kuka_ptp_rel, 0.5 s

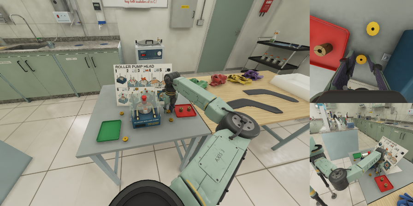R joints 67 94 -86 92 -86 94 9, 737 -200 801, 0 0 -100, -27 96 0, 36. Torso joints 573. Base. Camera 240 -15 1312, 75 -13 -65, -18 -98 0

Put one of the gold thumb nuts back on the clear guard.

GRIP(19.2)
